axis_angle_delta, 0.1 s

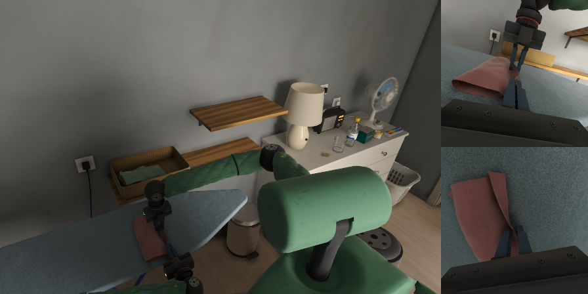R 748 104 5, 0 0 -100, 0 -100 0, 14. L 628 104 2, 100 0 0, 0 -100 3, 2. Base. Camera -119 344 975, 72 -45 -53, -50 -86 4

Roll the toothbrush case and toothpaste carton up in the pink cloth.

right position: 1.3 0.0 0.1; rotation: 0.04 -1.00 -0.01 0.4; gripper: 1.7
left rotation: -0.70 -0.68 -0.21 0.2; gripper: 0.0
base: 0.0 0.0 0.0
